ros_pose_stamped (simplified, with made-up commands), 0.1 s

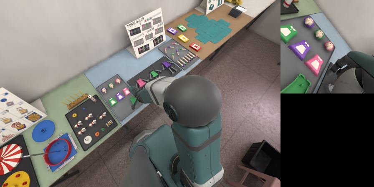R 127 489 890, 14 1 -99, -3 100 0, 50, tips 15 2 124, 15 92 125, 6 44 74. Base. Head 53 66. Camera -25 221 1601, 24 33 -91, 80 -60 0
pose: {position: {x: 0.1269, y: 0.4892, z: 0.8901}, orientation: {x: -0.016, y: 0.997, z: 0.002, w: 0.070}}
gripper: {position: 0.0504}
thumb: {thumb_x: 0.0155, thumb_y: 0.0022, thumb_z: 0.1243}
index: {index_x: 0.0150, index_y: 0.0916, index_z: 0.1252}
middle: {middle_x: 0.0062, middle_y: 0.0436, middle_z: 0.0742}
base: {forward: 0.0000, left: 0.0000, turn_left: 0.000}
head: {pan: 0.930, tilt: 1.151}

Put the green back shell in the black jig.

pose: {position: {x: 0.1235, y: 0.4882, z: 0.8839}, orientation: {x: -0.017, y: 0.998, z: 0.002, w: 0.068}}
gripper: {position: 0.0527}
thumb: {thumb_x: 0.0155, thumb_y: 0.0002, thumb_z: 0.1243}
index: {index_x: 0.0150, index_y: 0.0936, index_z: 0.1252}
middle: {middle_x: 0.0063, middle_y: 0.0437, middle_z: 0.0735}
base: {forward: -0.0001, left: 0.0000, turn_left: 0.000}
head: {pan: 0.929, tilt: 1.150}
